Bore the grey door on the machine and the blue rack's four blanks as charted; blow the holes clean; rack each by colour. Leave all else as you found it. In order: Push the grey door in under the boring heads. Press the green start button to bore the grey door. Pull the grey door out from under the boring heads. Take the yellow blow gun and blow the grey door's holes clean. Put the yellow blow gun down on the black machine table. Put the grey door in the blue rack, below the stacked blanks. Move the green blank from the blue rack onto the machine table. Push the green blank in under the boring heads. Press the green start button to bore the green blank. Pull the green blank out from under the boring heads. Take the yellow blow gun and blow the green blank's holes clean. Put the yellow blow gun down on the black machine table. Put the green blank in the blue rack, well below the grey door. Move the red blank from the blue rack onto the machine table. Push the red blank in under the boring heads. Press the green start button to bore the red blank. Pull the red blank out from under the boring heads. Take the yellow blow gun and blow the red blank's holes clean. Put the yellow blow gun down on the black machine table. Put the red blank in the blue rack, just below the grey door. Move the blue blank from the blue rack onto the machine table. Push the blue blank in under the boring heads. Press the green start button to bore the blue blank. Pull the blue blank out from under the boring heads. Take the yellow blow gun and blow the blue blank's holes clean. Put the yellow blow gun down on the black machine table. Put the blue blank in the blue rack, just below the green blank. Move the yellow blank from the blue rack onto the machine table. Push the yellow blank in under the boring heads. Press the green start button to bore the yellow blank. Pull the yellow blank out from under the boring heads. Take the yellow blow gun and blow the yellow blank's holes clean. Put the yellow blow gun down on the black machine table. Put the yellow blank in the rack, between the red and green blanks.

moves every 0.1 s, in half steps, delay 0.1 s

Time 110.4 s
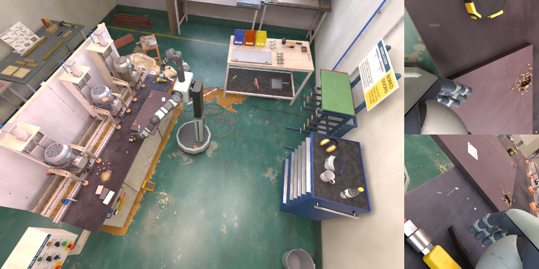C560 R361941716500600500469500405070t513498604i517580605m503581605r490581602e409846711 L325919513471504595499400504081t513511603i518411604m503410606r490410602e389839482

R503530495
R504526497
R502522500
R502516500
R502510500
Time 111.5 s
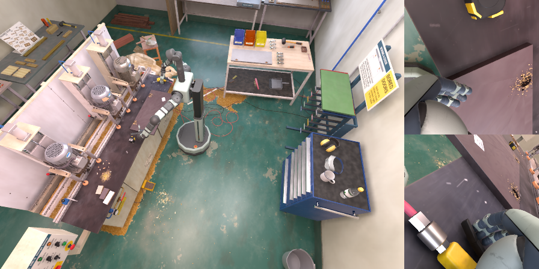C560 R361949716500600500467499405070t513498604i517581605m504580604r490581602e408854711 L325919513471504596499400504081t513511603i518411604m503410606r490410602e388839482

R502496500m500505500
Rm500501500
Rm500499500
Rm500498500
hold
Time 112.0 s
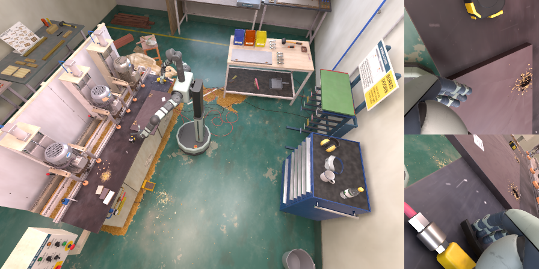C560 R361949716500600500467500405080t513493604i518585605m503587605r490585602e408853711 L325919513471504596499400504081t513511603i518411604m503410606r490410602e388839482

Rt500505500i500497500m500498500r500497500
Rt500506500i500495500m500495500r500495500
Rt500506500
Rt500506500i500496500m500495500r500495500
Rt500506500i500496500m500495500r500495500
Rt500506500i500496500m500495500r500495500
Rt500506500i500496500m500495500r500495500
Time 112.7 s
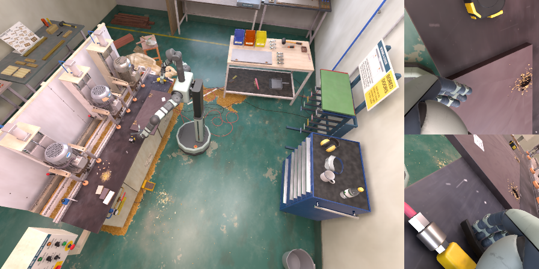C560 R361949716500600500467500405063t513503604i517578605m503579605r490578602e408853711 L325919513471504596499400504081t513511603i518411604m503410606r490410602e388839482

Rt500506500i500496500m500495500r500495500
Rt500505500i500496500m500495500r500495500
Rt500505500i500496500m500495500r500495500
Rt499500500i500501500m500495500r500495500
Rm500495500r500495500
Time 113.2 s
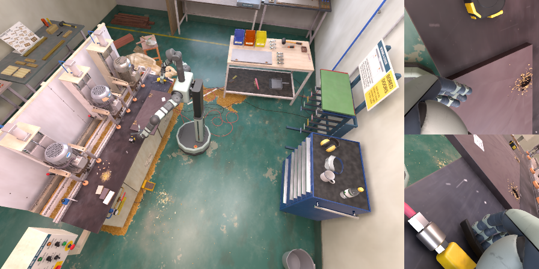C560 R361949716500600500467500405050t513509604i517573605m503571605r490570602e408853711 L325919513471504595499400504081t513511603i518411604m503410606r490410602e388839482

Rm500495500r500495500
Rt500510499i500495500m500498499r500499500
Rt502529494i500484499m500494498
Rt504543485i500476496m501489497r500497499
Rt504542483i500475495m501487496r500492499
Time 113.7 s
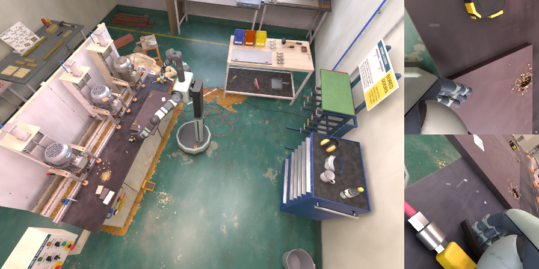C560 R361949716500600500467500406044t513513604i517571605m503568605r490566602e408853711 L325919513471504596499400504081t513511603i518411604m503410606r490410602e388839482

Rt501535484i500472492m501483496
Rt498531485i500471492m500483496r500494499
Rt497533484i500471491r500495499
R500492498t497535482i500473492m500486496r500495499
R500484500
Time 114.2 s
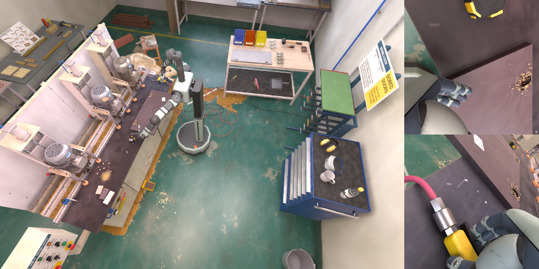C560 R362949716500600500467500406026t519523603i517564605m503559604r490558601e408853711 L325919513471504596499400504081t513511603i518411604m503410606r490410602e388839482

R502470498500500500500t496537481
R501454496
R506444485499500496500
R513438467496504490500t495537480i500475492m501488495r501497500
R521438446495508483500e505422491
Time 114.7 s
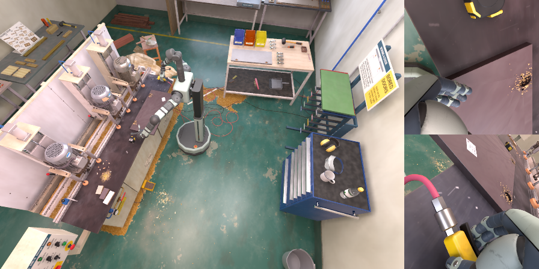C560 R362941715502600500466500406026t519523604i517564605m503559605r489556601e408844711 L325919513471504596499400504081t513511603i518411604m503410606r490410602e388839482

R532440424494510475500e501420484
R537442410493512471500t494537480
R539442406493514469500
R532444403491516469500t493537480r500498500
R524450403490516467500
